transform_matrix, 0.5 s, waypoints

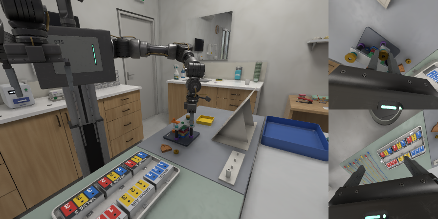R 459 -140 387, 0 0 -100, 0 100 0, 110. L 468 463 113, 0 -1 -100, 63 -77 0, 25. Camera 1003 -117 465, -76 55 -33, 60 80 -3
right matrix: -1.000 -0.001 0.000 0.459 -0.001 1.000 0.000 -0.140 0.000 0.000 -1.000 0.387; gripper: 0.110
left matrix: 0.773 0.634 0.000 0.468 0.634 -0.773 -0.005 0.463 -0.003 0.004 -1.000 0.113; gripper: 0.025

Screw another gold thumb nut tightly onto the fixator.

right matrix: -1.000 -0.001 -0.001 0.460 -0.001 1.000 0.000 -0.140 0.001 0.000 -1.000 0.387
left matrix: 0.862 -0.506 -0.006 0.468 -0.506 -0.862 -0.002 0.463 -0.004 0.004 -1.000 0.114; gripper: 0.000
